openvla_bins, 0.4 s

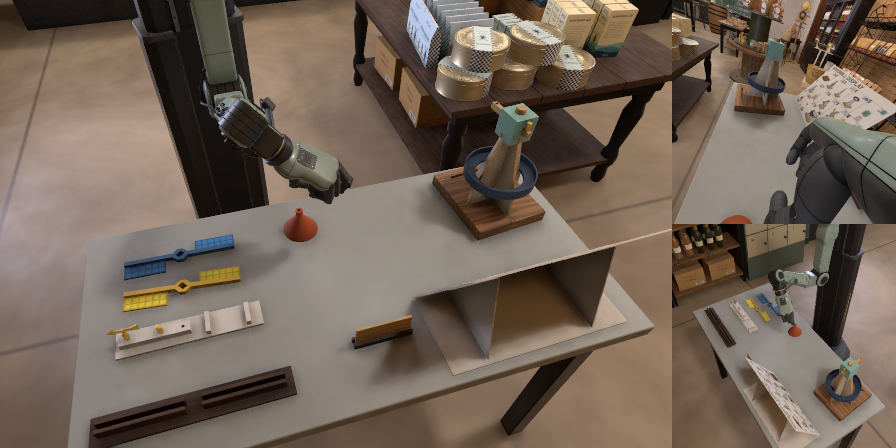R -36 -76 1021, 3 45 89, 98 15 -11, 26, tips 22 24 129, 22 87 130, 7 53 89, -14 48 79. Camera 876, 0 -68 -74

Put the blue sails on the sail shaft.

58 153 138 119 137 143 59 128 128 128 128 129 128 128 128 128 128 128 128
